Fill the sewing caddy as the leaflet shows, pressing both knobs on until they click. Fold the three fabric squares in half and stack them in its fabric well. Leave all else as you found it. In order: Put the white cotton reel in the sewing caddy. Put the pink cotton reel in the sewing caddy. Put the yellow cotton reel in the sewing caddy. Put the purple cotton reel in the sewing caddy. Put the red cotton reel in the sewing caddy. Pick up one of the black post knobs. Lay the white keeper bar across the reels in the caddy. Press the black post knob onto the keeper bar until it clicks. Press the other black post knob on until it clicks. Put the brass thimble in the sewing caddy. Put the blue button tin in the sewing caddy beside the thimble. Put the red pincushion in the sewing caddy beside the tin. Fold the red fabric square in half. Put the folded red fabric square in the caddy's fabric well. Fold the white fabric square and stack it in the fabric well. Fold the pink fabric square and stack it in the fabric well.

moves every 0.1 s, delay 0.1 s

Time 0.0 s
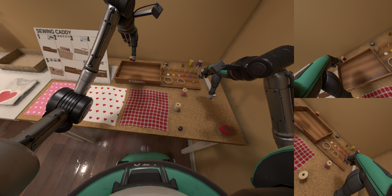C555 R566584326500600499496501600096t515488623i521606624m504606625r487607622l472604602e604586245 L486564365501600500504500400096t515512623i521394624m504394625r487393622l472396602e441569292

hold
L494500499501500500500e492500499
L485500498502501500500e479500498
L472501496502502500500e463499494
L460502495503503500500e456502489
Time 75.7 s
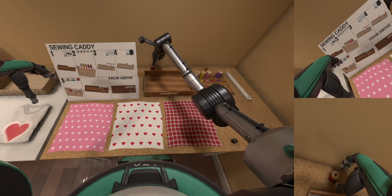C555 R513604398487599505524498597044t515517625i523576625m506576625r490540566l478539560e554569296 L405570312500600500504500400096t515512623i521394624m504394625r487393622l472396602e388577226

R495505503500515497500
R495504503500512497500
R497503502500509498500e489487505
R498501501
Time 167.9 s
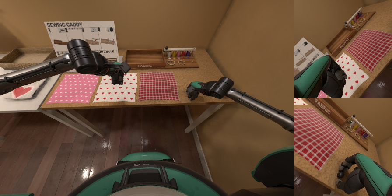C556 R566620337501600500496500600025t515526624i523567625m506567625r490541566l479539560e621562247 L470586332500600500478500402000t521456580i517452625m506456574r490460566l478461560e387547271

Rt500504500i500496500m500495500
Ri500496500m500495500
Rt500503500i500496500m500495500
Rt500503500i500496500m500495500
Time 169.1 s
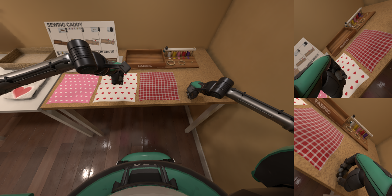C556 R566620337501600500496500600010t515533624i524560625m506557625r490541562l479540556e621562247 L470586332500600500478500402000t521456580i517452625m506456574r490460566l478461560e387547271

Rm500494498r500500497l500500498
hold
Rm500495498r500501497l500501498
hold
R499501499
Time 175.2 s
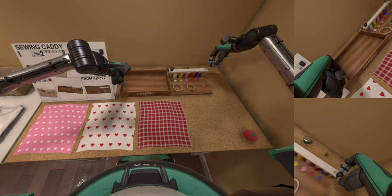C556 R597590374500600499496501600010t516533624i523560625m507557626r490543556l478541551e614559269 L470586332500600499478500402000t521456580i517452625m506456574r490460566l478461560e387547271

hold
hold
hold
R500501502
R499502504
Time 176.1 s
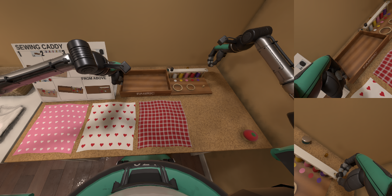C556 R596592377500600499496501600010t516533624i523560625m507557626r490543556l478541551e612560272 L470586332500600500478500402000t521456580i517452625m506456574r490460566l478461560e387547271

R500508506
R500509504
R500508502
R500506501
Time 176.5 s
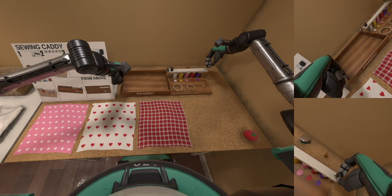C556 R596596380500600499496501600010t516533624i523560625m507557626r490543556l478541551e609561274 L470586332500600500478500402000t521456580i517452625m506456574r490460566l478461560e387547271

hold
R500501500
hold
R500500500500499500500
hold
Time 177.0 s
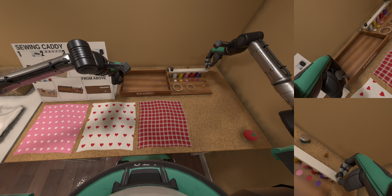C556 R596597380500600499496501600010t516533624i523560625m507557626r490543556l478541551e609562274 L470586332500600500478500402000t521456580i517452625m506456574r490460566l478461560e387547271

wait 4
R500499500
hold
Rt499513496i499491497
hold
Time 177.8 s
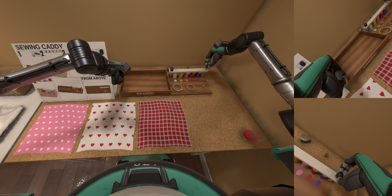C556 R596597380500600499495501600010t516533624i523560625m507557626r490543556l478541551e609562274 L470586332500600500478500402000t521456580i517452625m506456574r490460566l478461560e387547271

hold
R500500500
R500502499
R500503499
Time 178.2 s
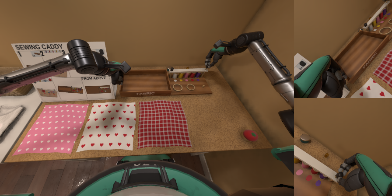C556 R596597380500600499495501600010t514533624i524559625m507557626r490543556l478541551e609562274 L470586332500600500478500402000t521456580i517452625m506456574r490460566l478461560e387547271

R500504499
R500504500t502512496m499495497
R500504500
R500504500
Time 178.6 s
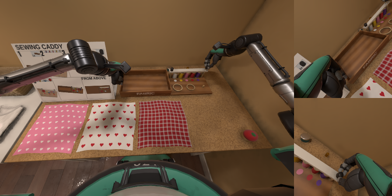C556 R596599380500600499495501600010t514533624i524559625m506557626r490543556l478541551e609562273 L470586332500600500478500402000t521456580i517452625m506456574r490460566l478461560e387547271

R500504500
R500503500
R500503500
R500503500
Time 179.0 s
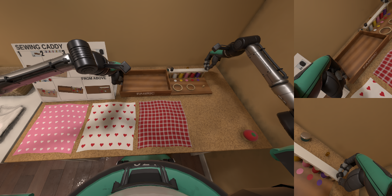C556 R596601380500600499495501600010t515533624i524559625m506557625r490543556l478541551e609563273 L470586332500600500478500402000t521456580i517452625m506456574r490460566l478461560e387547271

hold
hold
R500502500
R501502500
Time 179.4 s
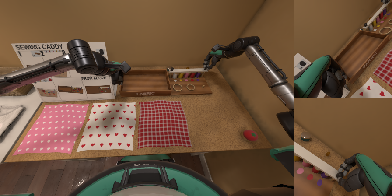C556 R596601380500600499495501600010t515533624i524559625m506556625r490543556l478541551e609563273 L470586332500600500478500402000t521456580i517452625m506456574r490460566l478461560e387547271

R501502500
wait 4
R501501500
R501499500t502513496i498491497m500497499
R501498500
hold
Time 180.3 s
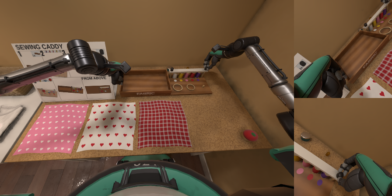C556 R596601380500600499495501600010t515533624i524559625m506556625r490543556l478541551e609563273 L470586332500600500478500402000t521456580i517452625m506456574r490460566l478461560e387547271

R501498500
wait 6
Rt501507498i499495498m500498499
Rt499500500i500499500m500499500
Rt500499500i500501500m500501500
Rt500499500i500502500m500502500
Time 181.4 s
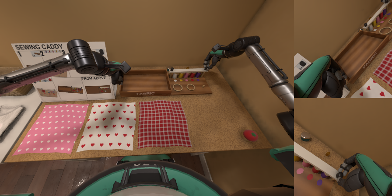C556 R596601380500600499495501600012t515532624i524560626m506557625r490543556l478541551e609563273 L470586332500600500478500402000t521456580i517452625m506456574r490460566l478461560e387547271

Rt500498500i500502500m500503500
Rt500497500i500503500m500504500
Rt500492500i500508500m500511500r500500503l500500502
Ri499509500m500511500r500499504l500499503
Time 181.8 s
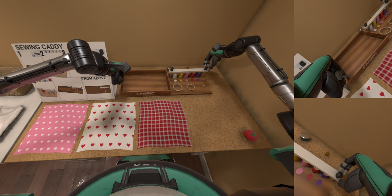C556 R597601380500600499495501600018t515529624i524563626m506560625r490543556l478541551e609563273 L470586332500600500478500402000t521456580i517452625m506456574r490460566l478461560e387547271

Rr500498507l501498506
Rl500499504
Rr500500503l500500503
Rm501501500r500500502l500500502
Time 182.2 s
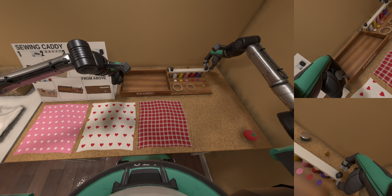C556 R596601380500600499495501600033t515523624i523571626m506570625r490541563l478540557e609563273 L470586332500600500478500402000t521456580i517452625m506456574r490460566l478461560e387547271

Rr500500502
hold
Rr500500502l501500501
hold
Rl501500501
R499496500
R499491500
R499485500
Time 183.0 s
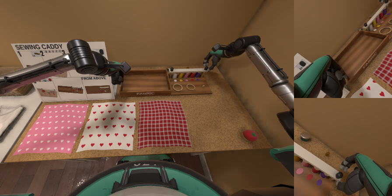C556 R596600380500600499495501600034t515523624i523571626m507571625r490541566l479539559e609563273 L470586332500600499478500402000t521456580i517452625m506456574r490460566l478461560e387547271

R498481501500501500500
R495483504500504500500
R491489508501508500500
R488496511502511500500
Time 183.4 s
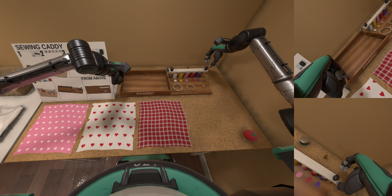C556 R595593381500600499498501600034t515523624i523571626m507571625r490541566l479539559e608561275 L470585332500600500478500402000t521456580i517452625m506456574r490460566l478461560e387547271

R486499513502513501500
R486501513502513501500
R486502513501513500500
R486501514502513500500
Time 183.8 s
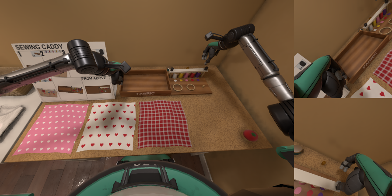C556 R590593386499600502515498599034t515523624i523571626m507571625r490541566l479539559e604562280 L470586332500600500478500402000t521456580i517452625m506456574r490460566l478461560e387547271

R486501514502512500500
R486501513502512500500
R486501513502513500500
R486502513502513500500
